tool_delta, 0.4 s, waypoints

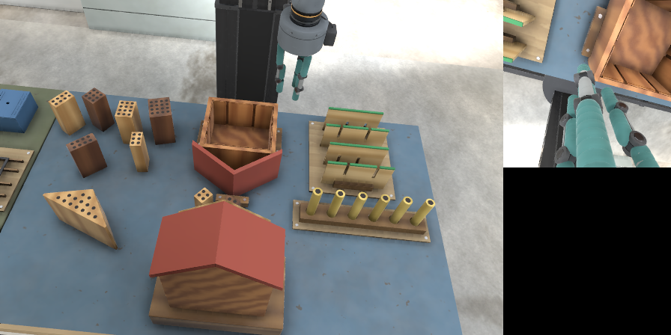R 136 690 733, -1 100 1, -54 0 -84, 36. Base. Camera 1666, 5 81 58, 100 -6 0

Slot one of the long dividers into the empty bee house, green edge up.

R652454547500501452500
